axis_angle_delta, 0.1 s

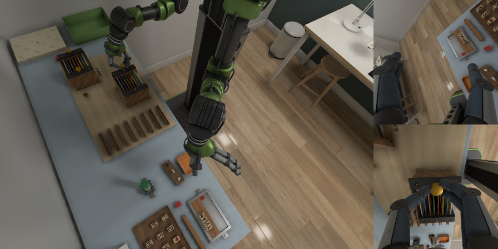R 371 -144 165, -5 -1 -100, -100 -4 5, 16, tips 0 -17 145, 12 16 146, -12 16 147. L 336 535 319, -18 68 -71, 67 -45 -59, 126, tips 0 75 145, 12 -74 147, -12 -74 147. Base. Camera 521 545 917, -30 -30 -91, -83 55 9

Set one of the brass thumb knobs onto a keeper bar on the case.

right position: 0.0 0.0 -0.7; rotation: -0.11 -0.95 0.30 0.1; gripper: 0.1; thumb: 0.0 0.8 -0.3; index: 0.0 -0.6 -0.2; middle: 0.0 -0.8 -0.3
left rotation: -1.00 -0.05 -0.02 0.1
base: 0.0 0.0 0.0
